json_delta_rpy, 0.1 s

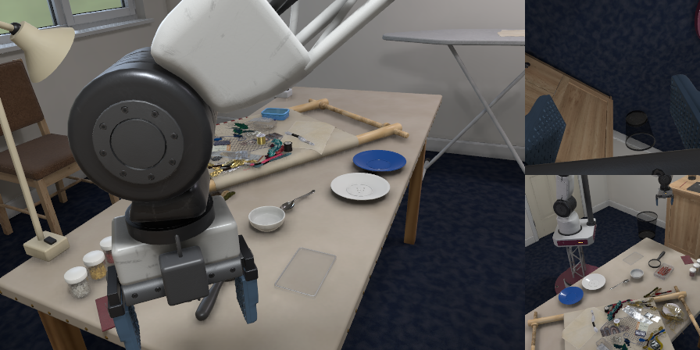R 232 779 260, 0 0 -100, 0 -100 0, 94. Camera -68 787 540, 86 -25 -44, -31 -95 -7

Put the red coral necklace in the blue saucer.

{"arm": {"position": {"x": 8.1, "y": 0.3, "z": -3.0}, "rotation": {"roll": 0.0, "pitch": 0.0, "yaw": -1.0}, "grip": 0.57}}
